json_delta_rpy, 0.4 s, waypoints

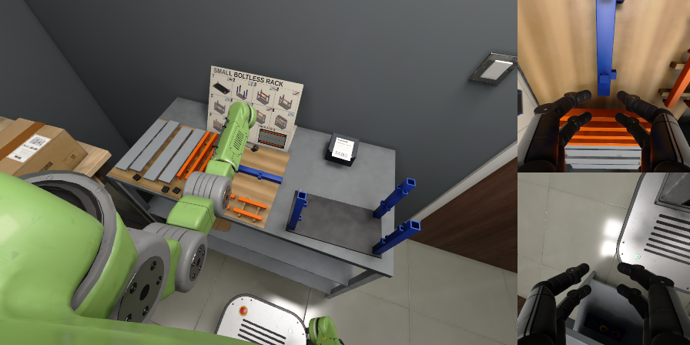R 158 -220 517, -1 -21 -98, -31 93 -19, 40, tips 18 -28 147, 18 28 147, -18 28 147, -18 -28 147. L 610 333 898, 0 26 -97, -100 0 0, 36, tips 18 26 147, 18 -26 146, -18 -26 146, -18 26 147. Base. Head 20 55. Camera 100 25 1624, 54 20 -82, 34 -94 0

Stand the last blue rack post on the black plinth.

{"right": {"position": {"x": 0.1, "y": -0.1, "z": -0.1}, "grip": 0.32, "thumb": {"thumb_x": 0.0, "thumb_y": -0.3, "thumb_z": 0.6}, "index": {"index_x": 0.0, "index_y": 0.3, "index_z": 0.1}, "middle": {"middle_x": 0.0, "middle_y": 0.3, "middle_z": 0.1}, "ring": {"ring_x": 0.0, "ring_y": -0.3, "ring_z": 0.1}}, "left": {"position": {"x": -0.2, "y": 14.3, "z": -48.0}, "rotation": {"roll": 0.0, "pitch": 0.0, "yaw": 0.5}, "thumb": {"thumb_x": 0.0, "thumb_y": 0.1, "thumb_z": 0.0}, "index": {"index_x": 0.0, "index_y": -0.1, "index_z": -0.1}, "middle": {"middle_x": 0.0, "middle_y": 0.3, "middle_z": -0.1}, "ring": {"ring_x": 0.0, "ring_y": -0.2, "ring_z": -0.1}}, "base": {"forward": -0.1, "left": 0.1, "turn_left": 0.0}}
